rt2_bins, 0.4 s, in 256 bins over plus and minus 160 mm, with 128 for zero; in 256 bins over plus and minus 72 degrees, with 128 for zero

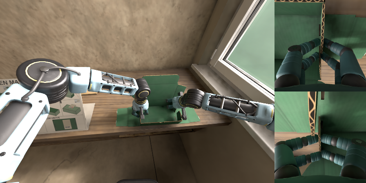R 526 -241 42, 54 3 -84, -5 100 0, 0, tips 19 -9 108, 19 7 108, -19 7 107, -19 -5 101. L 470 -25 34, 9 1 -100, -5 100 0, 0, tips 18 9 130, 19 -6 129, -19 -8 130, -19 6 130. Base. Head -1 45. Camera 132 -3 551, 71 -1 -70, -2 -100 0

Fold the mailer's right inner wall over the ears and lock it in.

0 128 128 128 128 128 128 230 128 125 128 128 132 128 128 133 129 128 122 130 128 127 125 128 128 128 255 128 128 128 128 128 128 128 128 128 128 128 128 128 128 128 128 128
